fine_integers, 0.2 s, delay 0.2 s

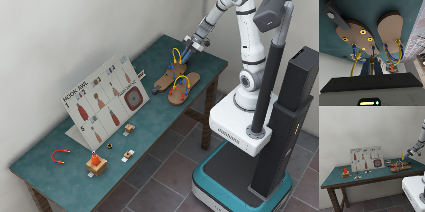R 459 58 110, 13 71 -70, -98 20 3, 11. Base. Camera -571 1290 1486, 48 -49 -73, -73 -69 -2
45897,5847,11024,-15380,19100,6822,1113,0,0,0

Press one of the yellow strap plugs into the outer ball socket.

45766,5843,7880,-15626,18935,6741,0,-6,0,0
